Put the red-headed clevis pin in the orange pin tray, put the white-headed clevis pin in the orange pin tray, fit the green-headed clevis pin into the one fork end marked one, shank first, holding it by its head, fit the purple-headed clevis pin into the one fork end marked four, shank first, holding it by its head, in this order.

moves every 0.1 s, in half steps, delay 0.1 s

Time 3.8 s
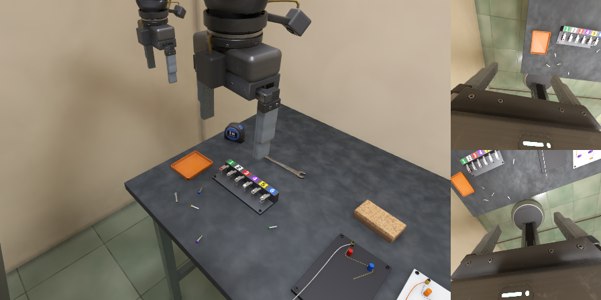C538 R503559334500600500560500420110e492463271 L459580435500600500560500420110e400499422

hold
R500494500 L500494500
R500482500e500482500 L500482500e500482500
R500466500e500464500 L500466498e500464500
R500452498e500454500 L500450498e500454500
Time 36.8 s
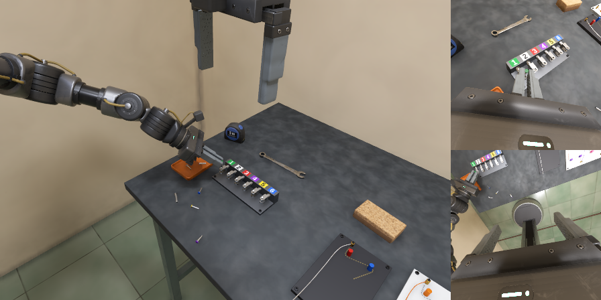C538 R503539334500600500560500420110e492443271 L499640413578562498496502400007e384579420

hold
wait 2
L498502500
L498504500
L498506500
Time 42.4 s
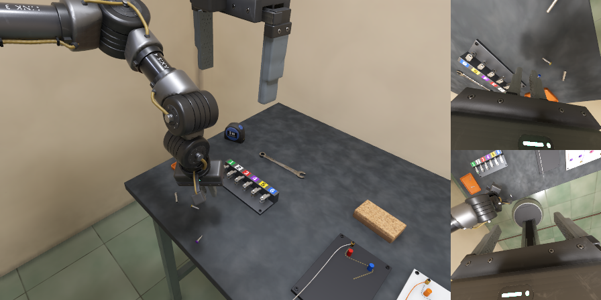C538 R503539334500600500560500420110e492443271 L491641378520593530403514520017e454541397

L477510409524524503500e564512387
L480522419526522505500e559516374
L485530438526522505500e543530380
L491534459522520505500e523538410
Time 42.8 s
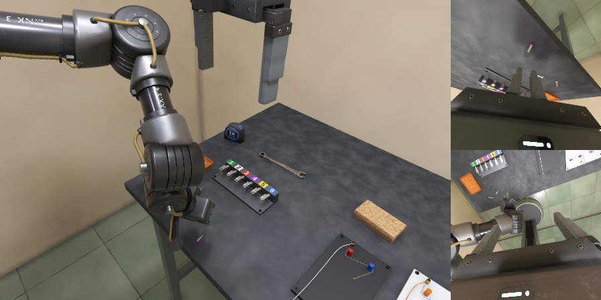C538 R504539334500600500560500420110e492443271 L487645360524587542408506539017e465545372

L496532479516516502500
L499524494510508501500
L498512500e495520495
Le495510505
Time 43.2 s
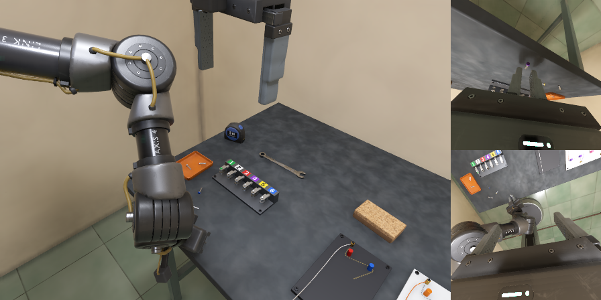C538 R503539334500600500560500420110e492443271 L486650356527583549412500548017e466551364

hold
hold
hold
hold
L500500500
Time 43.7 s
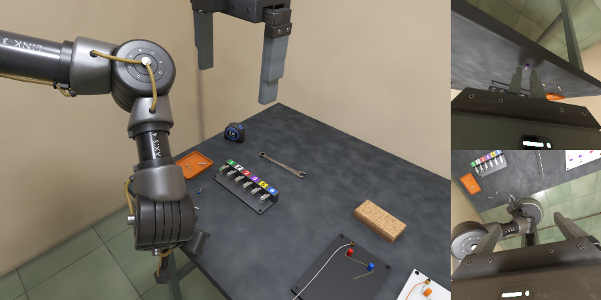C538 R503539334500600500560500420110e492443271 L486650356527583549412500548017e466552365

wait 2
L500506500500502500500
L500512500500504500500
L500514500
L500512500500502500500
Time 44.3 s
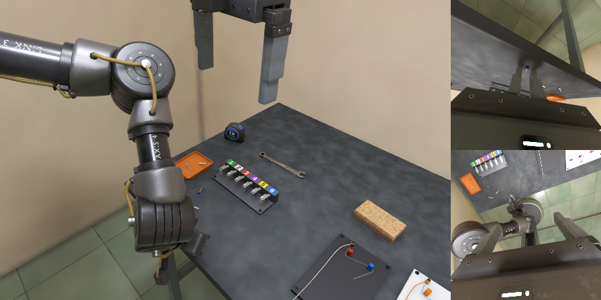C538 R503539334500600500560500420110e492443271 L486653356528583549413500549017e465553365

L500510500
L500508500
hold
hold
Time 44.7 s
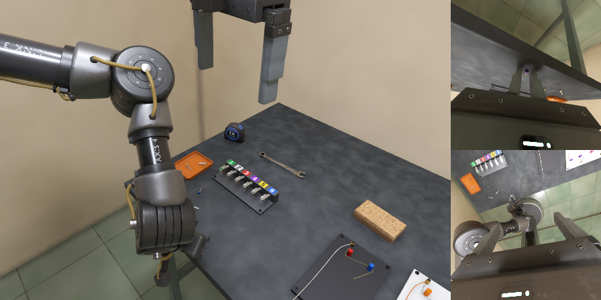C538 R503539334500600500560500420110e492443271 L486654356528583548413500550017e465554365

L498502500500500500483
hold
hold
hold
hold
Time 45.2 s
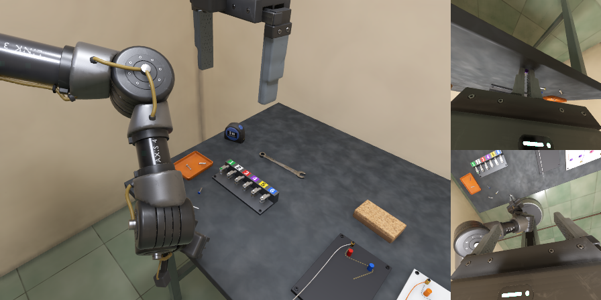C538 R503539334500600500560500420110e492443271 L486654356528583549413500550007e465554364

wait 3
L500480500
L502458502496500498500
L509434511491498489500
L513426522486496480500e502428549
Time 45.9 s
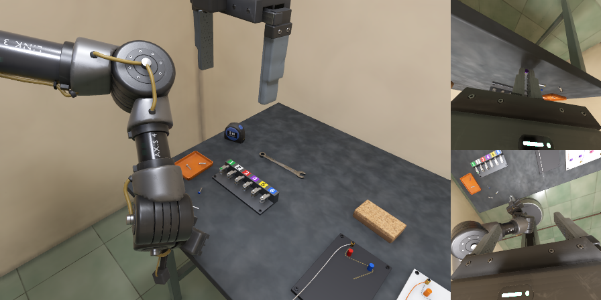C538 R504539334500600500560500420110e492443271 L486648356529583547413502550007e466548368

L524432537481496476500
L532450548479496473500
L534472548477496473500
L527488540475490471500e445500604
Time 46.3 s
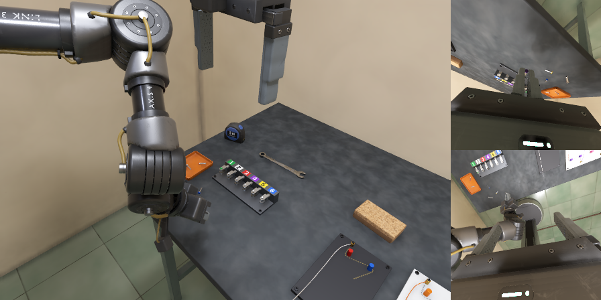C538 R503539334500600500560500420110e492443271 L491635364543582537414525545007e461537386

L515494524464462467500
L505498509452430466500
L500500498446414465500
L500500498444410465500e476542519
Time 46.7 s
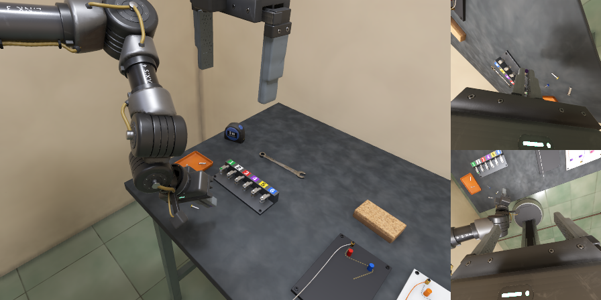C538 R503539334500600500560500420110e492443271 L494634368551581530415552503007e452543398

L500500500444410465500
L500502502444410465500e478536512
L500502502444410465500e489518505
L502502502444416467500e489504509
